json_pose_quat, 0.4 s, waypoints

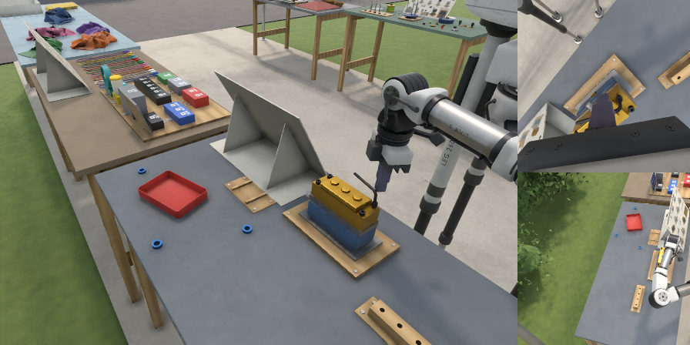R 491 -132 163, -1 0 -100, 54 84 0, 0. Base. Camera 1080 206 639, -48 -66 -58, -81 59 0
{"arm": {"position": [0.491, -0.132, 0.163], "rotation": [0.003, -0.282, -0.959, -0.001], "gripper": 0.000}, "base": [0.000, 0.000, 0.000]}

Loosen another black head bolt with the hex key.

{"arm": {"position": [0.522, -0.151, 0.164], "rotation": [0.000, -0.325, -0.946, -0.001]}}
